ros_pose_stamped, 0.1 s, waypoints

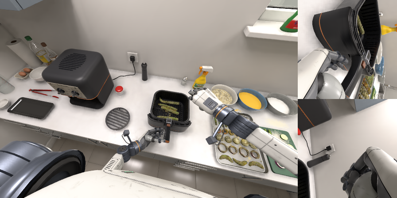R 441 -122 1208, 68 23 -70, 27 81 52, 0, tips 21 44 80, 17 47 124, 6 43 74, -10 40 66, -22 38 60. L 294 -23 1020, 26 -96 13, -75 -11 65, 88, tips 15 5 124, 21 -99 125, 4 -99 125, -12 -99 122, -28 -99 105. Camera 109 14 1648, 54 11 -84, 21 -98 0
right_pose: {position: {x: 0.4408, y: -0.1215, z: 1.2083}, orientation: {x: 0.229, y: 0.893, z: 0.210, w: 0.324}}
right_gripper: {position: 0.0000}
right_thumb: {thumb_x: 0.0214, thumb_y: 0.0437, thumb_z: 0.0803}
right_index: {index_x: 0.0174, index_y: 0.0466, index_z: 0.1241}
right_middle: {middle_x: 0.0059, middle_y: 0.0434, middle_z: 0.0740}
right_ring: {ring_x: -0.0097, ring_y: 0.0400, ring_z: 0.0659}
right_little: {little_x: -0.0222, little_y: 0.0383, little_z: 0.0602}
left_pose: {position: {x: 0.2936, y: -0.0228, z: 1.0205}, orientation: {x: 0.631, y: -0.193, z: 0.398, w: 0.638}}
left_gripper: {position: 0.0882}
left_thumb: {thumb_x: 0.0151, thumb_y: 0.0046, thumb_z: 0.1244}
left_index: {index_x: 0.0210, index_y: -0.0988, index_z: 0.1252}
left_middle: {middle_x: 0.0041, middle_y: -0.0985, middle_z: 0.1252}
left_ring: {ring_x: -0.0124, ring_y: -0.0993, ring_z: 0.1216}
left_little: {little_x: -0.0281, little_y: -0.0991, little_z: 0.1051}

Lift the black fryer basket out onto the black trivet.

right_pose: {position: {x: 0.4316, y: -0.1193, z: 1.1990}, orientation: {x: 0.250, y: 0.901, z: 0.214, w: 0.284}}
right_thumb: {thumb_x: 0.0221, thumb_y: 0.0439, thumb_z: 0.0804}
right_index: {index_x: 0.0171, index_y: 0.0483, index_z: 0.1246}
right_middle: {middle_x: 0.0060, middle_y: 0.0436, middle_z: 0.0744}
right_ring: {ring_x: -0.0097, ring_y: 0.0400, ring_z: 0.0658}
right_little: {little_x: -0.0222, little_y: 0.0383, little_z: 0.0601}
left_pose: {position: {x: 0.2934, y: -0.0227, z: 1.0211}, orientation: {x: 0.631, y: -0.193, z: 0.398, w: 0.638}}
left_gripper: {position: 0.0878}
left_thumb: {thumb_x: 0.0153, thumb_y: 0.0050, thumb_z: 0.1244}
left_index: {index_x: 0.0210, index_y: -0.0985, index_z: 0.1259}
left_middle: {middle_x: 0.0041, middle_y: -0.0986, middle_z: 0.1253}
left_ring: {ring_x: -0.0125, ring_y: -0.0999, ring_z: 0.1216}
left_little: {little_x: -0.0282, little_y: -0.0997, little_z: 0.1045}
